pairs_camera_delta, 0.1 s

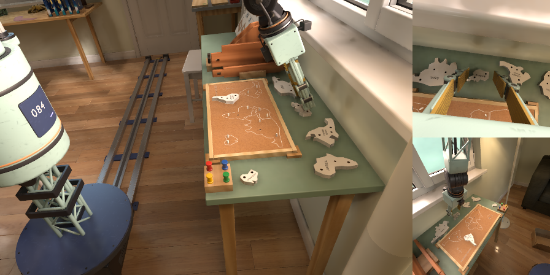R 312 -136 832, 51 67 54, 2 62 -78, 78. Camera 504, -10 -78 -62

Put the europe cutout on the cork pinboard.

position x=+9 y=+11 z=+9 rotation rx=-0.1 ry=+0.1 rz=-0.1
